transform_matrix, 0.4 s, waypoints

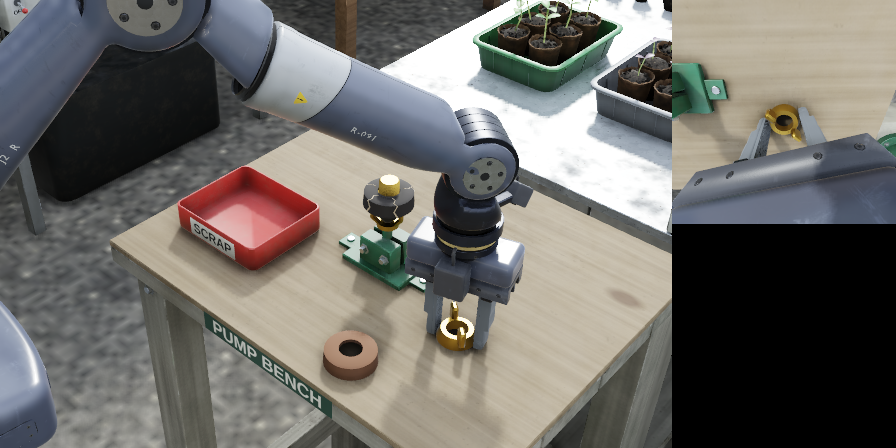R 532 -306 13, 1 0 -100, 38 -92 1, 43. Camera -41 -776 711, 52 61 -61, 76 -65 0
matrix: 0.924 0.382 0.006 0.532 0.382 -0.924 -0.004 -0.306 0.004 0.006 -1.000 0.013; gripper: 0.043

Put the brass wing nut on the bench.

matrix: 0.924 0.383 0.006 0.532 0.383 -0.924 -0.005 -0.306 0.004 0.006 -1.000 0.013; gripper: 0.068
